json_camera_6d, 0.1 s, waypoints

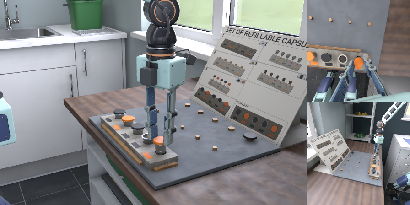R 16 72 812, 0 94 34, 76 22 -61, 34. Camera 424, 0 -94 -34
{"arm": {"position": [0.016, 0.072, 0.812], "rotation": [0.650, -0.259, 0.714, 0.760, 0.219, -0.612], "gripper": 0.034}}

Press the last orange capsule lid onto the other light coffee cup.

{"arm": {"position": [0.016, 0.076, 0.814], "rotation": [0.647, -0.266, 0.715, 0.763, 0.217, -0.609], "gripper": 0.025}}
